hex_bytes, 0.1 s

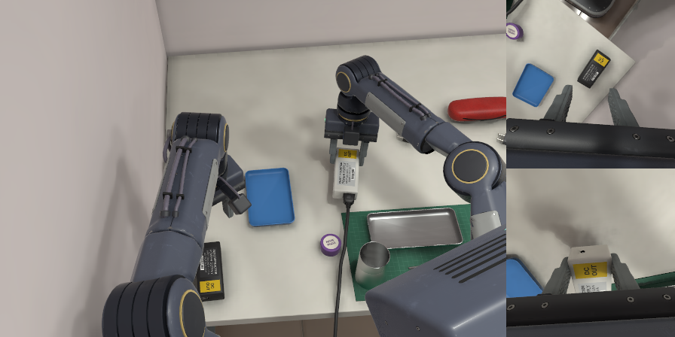R 168 1109 850, -3 99 -16, 99 1 -13, 52. L -103 915 577, -1 100 0, -83 0 -56, 50. Camera 1165, -3 80 60, 100 4 0

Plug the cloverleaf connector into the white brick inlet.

8257F885E7F68007EA9EC8008008008008008008BB
